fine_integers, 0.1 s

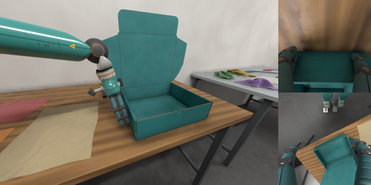R 344 -141 1176, 0 0 -100, 0 100 0, 126, tips 0 -75 146, 12 74 147, -12 74 147. L 520 109 839, 8 -25 -97, 94 35 -1, 126, tips 0 75 145, 12 -74 147, -12 -74 147. Base. Head 5 25. Camera 200 8 1071, 90 8 -42, 9 -100 0
34416,-14069,117578,-18,-31393,-41,12610,0,-7488,14559,1152,7363,14674,-1152,7363,14674,52023,10928,83941,16618,24028,-2314,12610,0,7520,14543,1152,-7403,14656,-1151,-7408,14654,0,0,0,872,4353

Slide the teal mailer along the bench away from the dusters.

34418,-14077,117579,-16,-31392,-49,12610,0,-7487,14559,1151,7360,14675,-1151,7360,14675,52779,9187,83941,16615,24012,-2305,12610,0,7514,14544,1152,-7403,14656,-1151,-7403,14656,0,-1,0,878,4349
